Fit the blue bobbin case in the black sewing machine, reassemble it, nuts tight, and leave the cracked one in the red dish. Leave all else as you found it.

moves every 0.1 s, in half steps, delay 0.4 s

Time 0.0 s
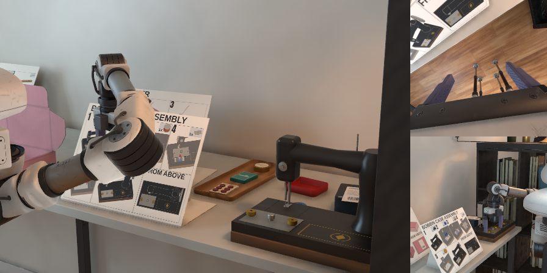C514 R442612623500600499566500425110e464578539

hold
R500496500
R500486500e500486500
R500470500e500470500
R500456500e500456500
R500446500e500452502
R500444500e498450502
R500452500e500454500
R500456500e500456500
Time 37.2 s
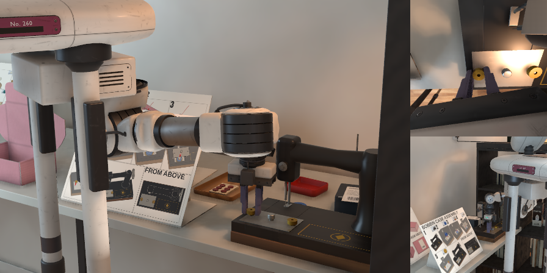C514 R526645620500600501597500475023e518569531

R502494498500382500500
R502494498500382500500e498494498
R502494498500406498500
R502494498498450498500
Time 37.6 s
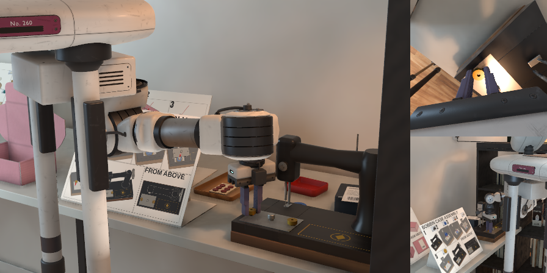C514 R526645620500600500584500554023e518571531

hold
R502494498500498498500
hold
hold
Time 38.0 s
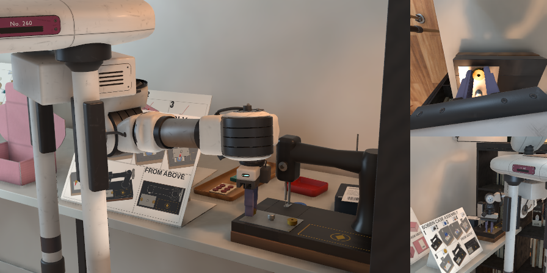C514 R526645620499600500528500596023e518571531

R502494498500502498510
R502494498500502498509
hold
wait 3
R500502500500508500500
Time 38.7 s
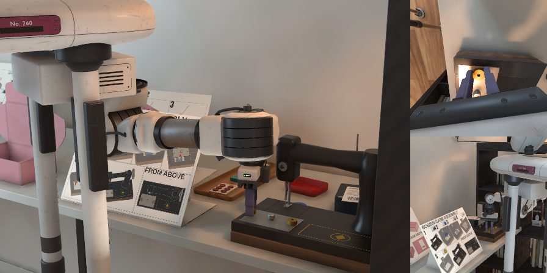C514 R526645620499600500525500597023e518571531

R500502500500546500500
R500502500500588500500e502496504
R500502500500614500500
R500502500500618500500e500492500
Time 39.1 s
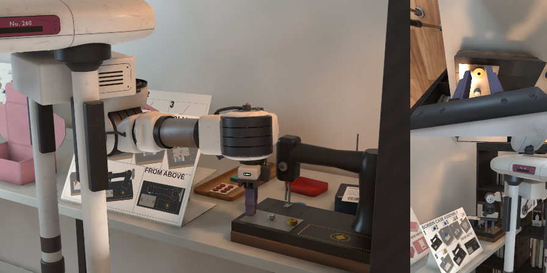C514 R526644620500600500526500597032e518570531

R500502500502618500500
R500502500500618500500
R500500500500620500500e502496502
R500500500500620500500
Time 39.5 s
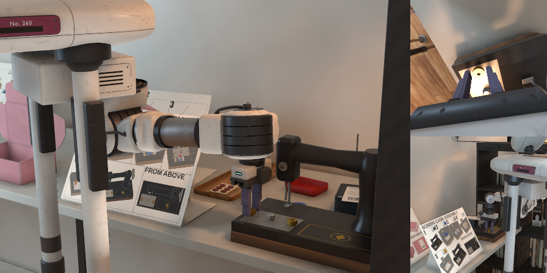C514 R526645620500600500569500572032e518570531

R500500500502618500500e498492500
R500500502502618500500
R500500500502618500500e498490502
R500500500500618500500
